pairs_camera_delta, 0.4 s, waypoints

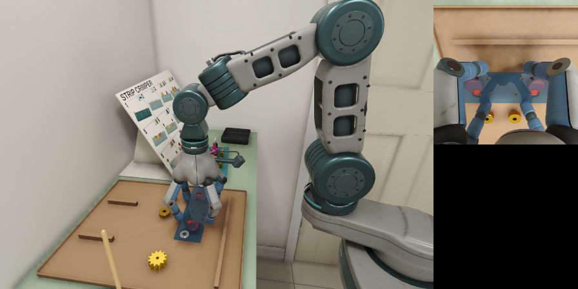R -47 152 609, 0 90 44, -80 26 -53, 83, tips 0 -51 157, 51 0 157, 0 51 157, -51 0 157. Base. Camera 1232, 0 -90 -44

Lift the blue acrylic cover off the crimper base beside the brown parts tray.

position x=+0 y=+1 z=+1 rotation rx=+0.0 ry=+0.0 rz=+0.0 grip=+18 thumb thumb_x=+0 thumb_y=-12 thumb_z=+0 index index_x=+12 index_y=+0 index_z=+0 middle middle_x=+0 middle_y=+12 middle_z=+0 ring ring_x=-12 ring_y=+0 ring_z=+0
